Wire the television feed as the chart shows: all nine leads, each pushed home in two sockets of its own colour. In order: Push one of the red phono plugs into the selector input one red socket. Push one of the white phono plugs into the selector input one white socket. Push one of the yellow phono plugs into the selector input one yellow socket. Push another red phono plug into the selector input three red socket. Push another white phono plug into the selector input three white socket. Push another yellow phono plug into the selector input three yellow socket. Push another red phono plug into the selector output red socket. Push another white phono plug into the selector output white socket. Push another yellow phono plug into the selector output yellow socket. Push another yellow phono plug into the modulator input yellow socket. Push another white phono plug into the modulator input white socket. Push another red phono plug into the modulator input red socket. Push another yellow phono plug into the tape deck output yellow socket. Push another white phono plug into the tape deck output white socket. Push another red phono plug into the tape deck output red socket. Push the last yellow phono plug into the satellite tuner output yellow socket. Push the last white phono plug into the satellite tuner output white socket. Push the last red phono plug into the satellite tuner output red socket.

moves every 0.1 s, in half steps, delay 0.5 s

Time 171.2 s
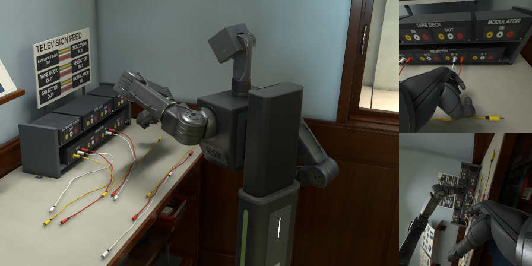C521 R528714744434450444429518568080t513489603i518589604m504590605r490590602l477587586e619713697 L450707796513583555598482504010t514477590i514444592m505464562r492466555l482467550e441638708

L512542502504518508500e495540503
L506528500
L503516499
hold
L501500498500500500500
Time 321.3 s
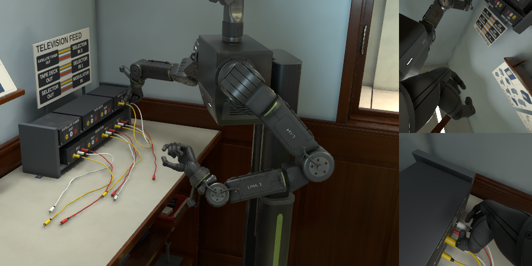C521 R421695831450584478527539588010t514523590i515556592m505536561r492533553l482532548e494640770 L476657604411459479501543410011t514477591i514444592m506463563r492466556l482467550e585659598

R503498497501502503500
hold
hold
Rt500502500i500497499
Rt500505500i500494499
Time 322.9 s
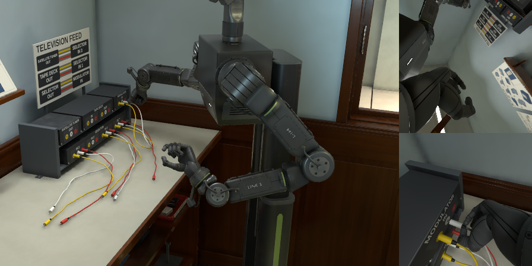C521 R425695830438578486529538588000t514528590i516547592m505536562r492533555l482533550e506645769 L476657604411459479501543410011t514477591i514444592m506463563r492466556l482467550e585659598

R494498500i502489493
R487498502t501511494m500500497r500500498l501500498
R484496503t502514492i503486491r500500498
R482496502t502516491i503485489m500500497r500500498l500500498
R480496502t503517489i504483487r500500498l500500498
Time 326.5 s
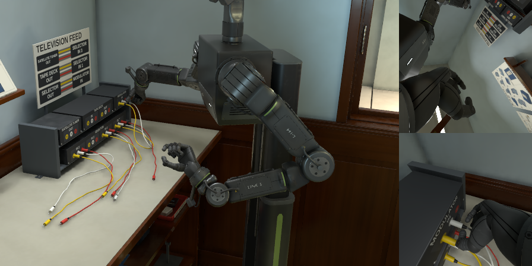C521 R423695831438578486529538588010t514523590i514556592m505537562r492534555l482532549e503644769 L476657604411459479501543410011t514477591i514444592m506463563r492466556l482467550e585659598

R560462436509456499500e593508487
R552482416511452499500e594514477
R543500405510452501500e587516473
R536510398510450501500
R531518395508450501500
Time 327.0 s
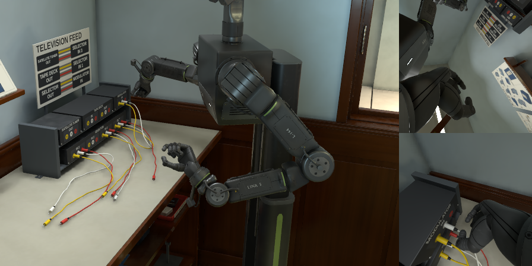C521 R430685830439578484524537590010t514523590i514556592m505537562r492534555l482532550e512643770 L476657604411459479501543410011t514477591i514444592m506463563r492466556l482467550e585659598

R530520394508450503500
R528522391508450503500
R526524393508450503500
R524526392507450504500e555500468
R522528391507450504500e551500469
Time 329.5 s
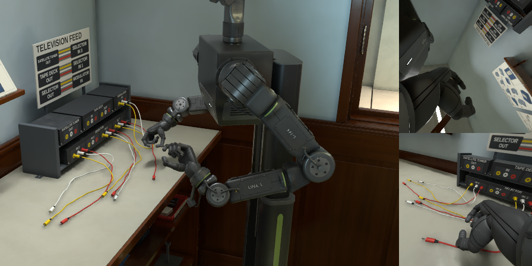C521 R460708729495584446401503514010t514523590i514556592m505537562r492534555l482532550e556653743 L476657604411459479501543410011t514477591i514444592m506463563r492466556l482467550e586659598

hold
hold
hold
hold
hold
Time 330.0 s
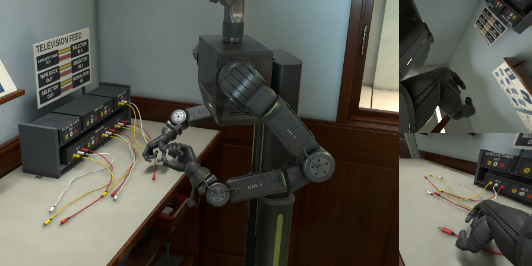C521 R462718719501584446400500497010t514523590i514556592m505537562r492534555l482532550e553656742 L476657604411459479501543410011t514477591i514444592m506463563r492466556l482467550e586659598

hold
R498500499
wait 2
R499510483
R501518466
R501530452
R500536449
R501540460500502500500
R500542475
R500538487
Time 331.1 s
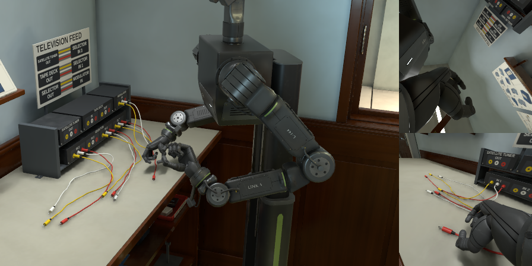C521 R462720719501584446400500497010t514523590i514556592m505537562r492534555l482532550e553657742 L476657604411459479501543410011t514477591i514444592m506463563r492466556l482467550e586659598

R499530496
R499518497
hold
hold
hold
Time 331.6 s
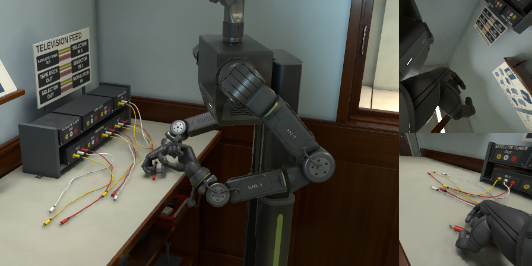C521 R462727710501584446400500498010t514523590i514556592m505537562r492534555l482532550e552661737 L476657603411459479501543410011t514477591i514444592m506463563r492466556l482467550e586659598

Rt500504500i501495500
hold
hold
Rt499503500i500496500
Ri500496501
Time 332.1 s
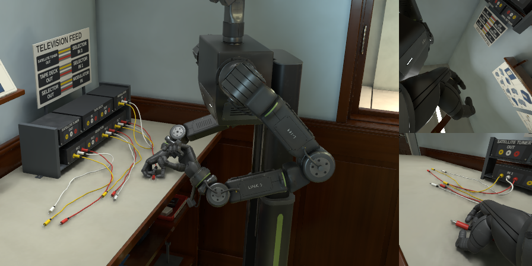C521 R462730710501584446400500498010t515523590i515555591m505537562r492534555l482532550e551662736 L476657604411459479501543410011t514477591i514444592m506463563r492466556l482467550e586659598

Ri500496501
Rt499502500i500495500
Rt500501500i500498499
Rt500504498i501495497m500500497r500500498l501501498
hold
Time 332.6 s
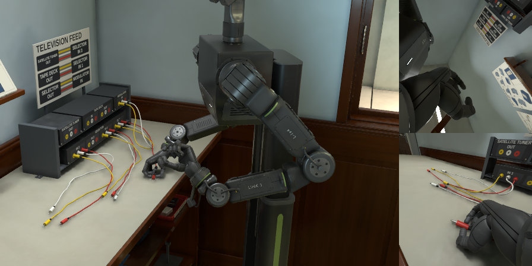C521 R462730710501584446400500498004t515526590i515551591m505537562r492534555l482532550e551662736 L476657603411459479501543410011t514477591i514444592m506463563r492466556l482467550e586659598

Rr500500497
Rt500504499m500500497l500500498
hold
Rm500500497r500500498l500500498
hold
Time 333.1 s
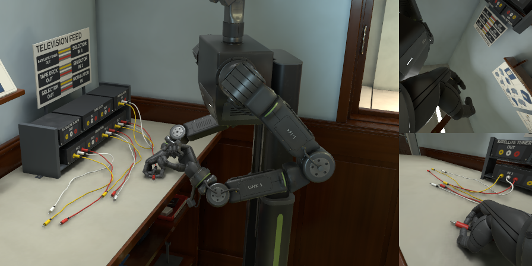C521 R462730710501584446400499498002t515527590i515547591m505537562r492534555l482533549e551662736 L476657603411459479501543410011t514477591i514444592m506463563r492466556l482467550e586659598

Rm500500497r500500498l500501498
R500500500
R500494500
R500486500m500501499r500501499
R500480500t500503499i500497499
R500474500t500502499m500500501
R499462502m500500502r500501500l500500501
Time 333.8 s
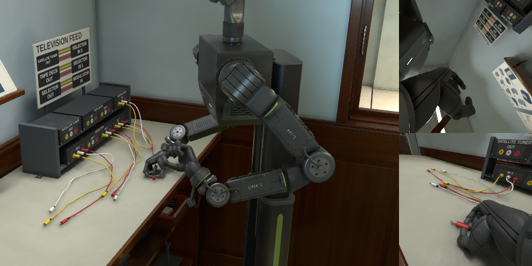C521 R462730710501584446400500498001t515528590i516547591m505537555r492534550l482534545e551662736 L476657604411459479501543410011t514477591i514444592m506463563r492466556l482467550e586659598

R497446508498504499500r500501501e516486501
R495428526499514496500m500500502e527482496
R493416544500526494500
R491414564501538492500
R488420580501544492500
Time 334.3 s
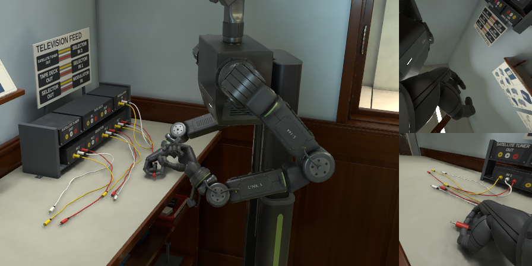C521 R462727710501584446400500498002t515528590i515547591m505537554r492534549l482534544e552661736 L476657604411459479501543410011t514477591i514444592m506463563r492466556l482467550e586659598

R485430594501548490500t501503499
R484438604499550489500t501504499i501496499
R484448611499550489500i501496498m500500499r500500499
R482454614499550491500t500505498m500500498l500500499
R482460616499550491500i500495498r500500498
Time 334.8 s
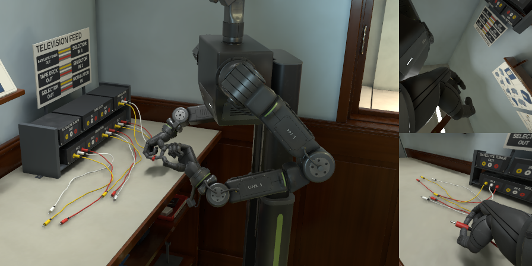C521 R461712718496584446401503513002t514527590i515547591m505537557r492535550l482534545e557657736 L476657604411459479501543410011t514477591i514444592m506463563r492466556l482467550e586659598

R482464616497550491500
R481466618497550491500
R481470618497550491500
R481474620497550491500
R481476620495550490500
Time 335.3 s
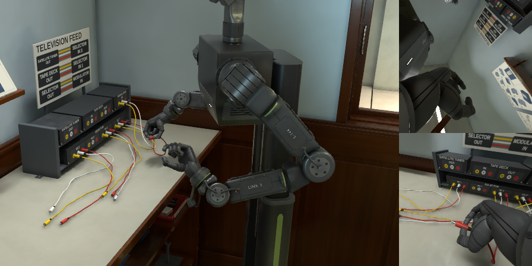C521 R457700740484584449412510546001t515528590i516547591m505537555r492535549l482534545e558656735 L476657604411459479501543410011t514477591i514444592m506463563r492466556l482467550e586659598

R481476620495550490500
R481478620494550492500
R479478619494552492500
R479478619494552494500e445490549
R479480619494552494500e449476559
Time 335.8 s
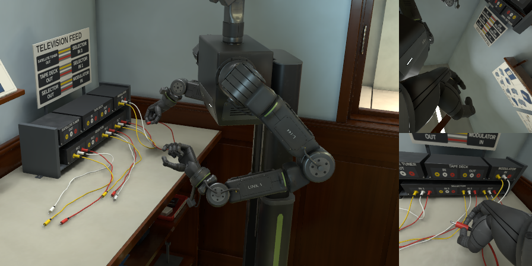C521 R454694764472584454433518572001t514528590i515546592m505537555r492535548l482534544e553658740 L476657604411459479501543410011t514477591i514444592m506463563r492466556l482467550e586659598

R477480619494550494500e447468562
R477480619494550494500e447456569
R475480618493550496500e440458564
R472482619493550496500e432462557
R469484618492550497500e420466549
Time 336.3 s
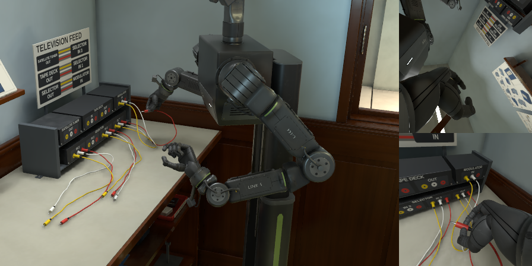C521 R450689789462584461464525590001t514528590i515546592m505537555r492535548l482534544e542659748 L476657604411459479501543410011t514477591i514444592m506463563r492466556l482467550e586659598

R465486617492552497500
R460492611492552497500
R448508592492548497500
R438524570492544497500
R440538545496532499500
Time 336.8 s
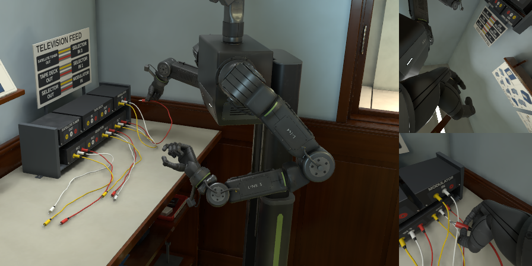C521 R445686814453583470497532595001t514528590i515546592m505537555r492535548l482534544e531651761 L476657604411459479501543410011t514477591i514444592m506463563r492466556l482467550e585659598

R452544528498522499500
R468542514
R481534506
R491522503
R497510501502502501500
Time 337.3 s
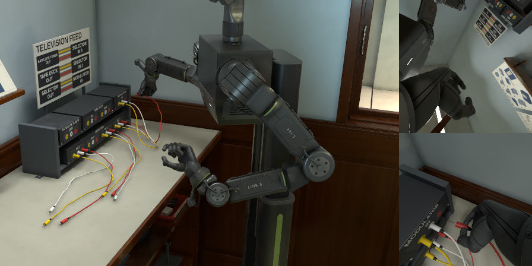C521 R435688834446582481528539588001t514528590i515546592m505537555r492535548l482534544e510644769 L476657604411459479501543410011t514477591i514444592m506463563r492466556l482467550e585659598

Rt501503499i501496497
Ri501497498m500500501r500500501l501500501
hold
Rm500500502r500500502
Rl500500501
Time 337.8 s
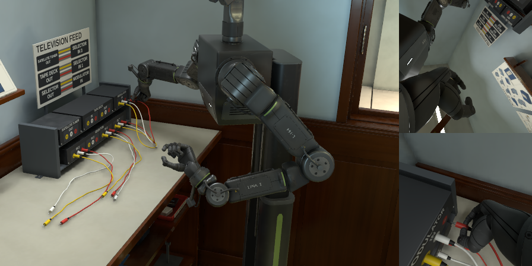C521 R429695837445582484534539586001t514528590i515546592m505537555r492535548l482534544e498643769 L476657604411459479501543410011t514477591i514444592m506463563r492466556l482467550e585659598

hold
R501498496
hold
hold
hold
R497496497
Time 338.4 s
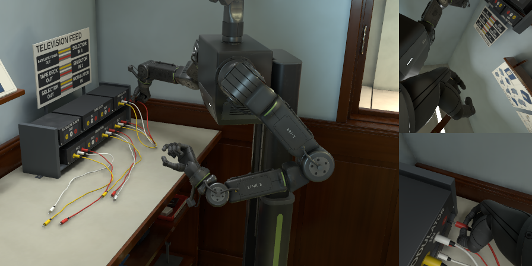C521 R429695838445582485534539585002t515527590i516547592m505537557r492535550l482534546e498643769 L476657604411459479501543410011t514477591i514444592m506463563r492466556l482467550e585659598

R491494495
R489494496
R488494498
R489496501
R491498501
R494498500
R494498500
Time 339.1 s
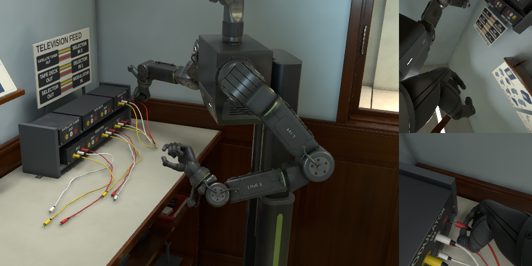C521 R428695837445582485534539585002t515527590i516547592m505537557r492535550l482534546e497643769 L476657604411459479501543410011t514477591i514444592m506463563r492466556l482467550e585659598

hold
hold
hold
hold
hold
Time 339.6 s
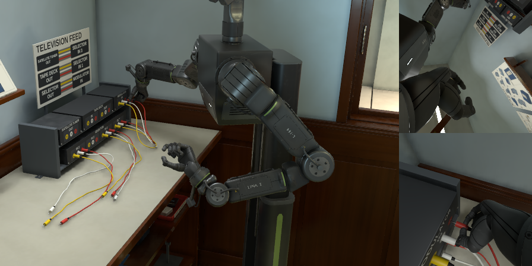C521 R426695838445582485534539585002t515527590i516547592m505537557r492535550l482534546e495642769 L476657604411459479501543410011t514477591i514444592m506463563r492466556l482467550e585659598

R500498500501496498500t501505498i501494497
R499498502499490497500t501508497i501492495m500500499r499500499l500500499
R497498501m500500498r499500498l500500498
R496498501
R494498500t501508497m500500498r500501498l500501498
R491498501t502510496i502491495m500501498
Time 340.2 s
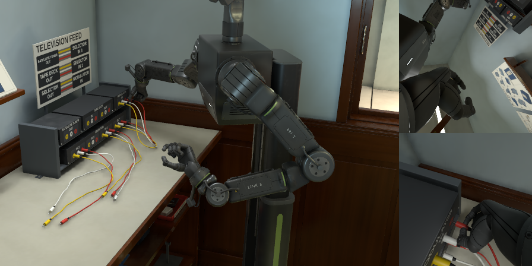C521 R426695838445582485534539586002t515527590i516547592m505537557r492535550l482534546e494642769 L476657604411459479501543410011t514477591i514444592m506463563r492466556l482467550e585659598

Rt502511495i502490494
R492498499t502513494i502489493r500500499
Rt503514493i503487492
Rt503515492i503486490
Rt503516491i503485489
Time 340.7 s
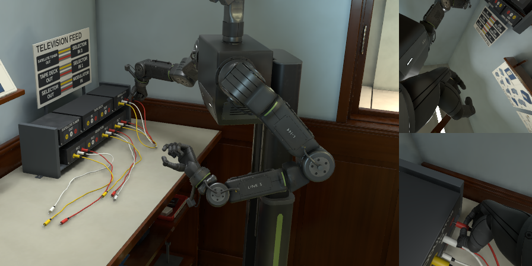C521 R425695838447583482531539587001t514528590i516546591m505537554r491536548l482535544e492640769 L476657604411459479501543410011t514477591i514444592m506463563r492466556l482467550e585659598

Ri503485490
Rt503516492
hold
hold
hold
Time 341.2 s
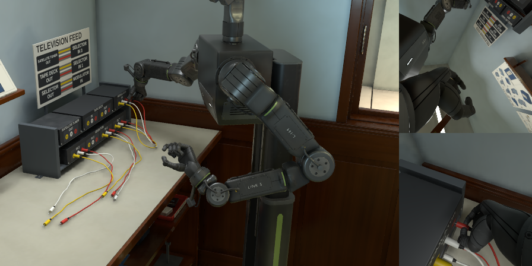C521 R424695839447583482531539587001t514529590i516546591m505538553r491536547l481535543e490639769 L476657604411459479501543410011t514477591i514444592m506463563r492466556l482467550e585659598

Rt504519488i504481486
R499498497t503516491i503485489
R501498498t501506498i501494497
Rt500499500i500501500
Rt500498500
Rt500498500i500502500
